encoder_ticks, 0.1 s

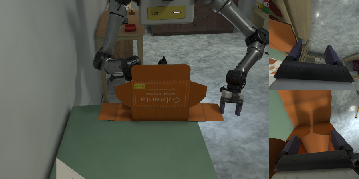R joints 16 22 -25 110 30 -114 127, 432 -205 92, -1 1 -100, -100 6 1, 93. L joints 25 48 -56 99 39 -55 43, 478 273 0, 36 -16 -92, 8 99 -14, 69. Torso joints 411. Base. Camera 1487 -194 783, -85 0 -53, 2 100 -4
2235,2297,1760,3300,2387,750,3491,93,2329,2595,1415,3175,2492,1419,2542,69,411,0,0,2048

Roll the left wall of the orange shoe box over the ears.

2231,2297,1757,3286,2387,759,3487,94,2341,2600,1409,3202,2490,1398,2563,70,409,0,0,2048
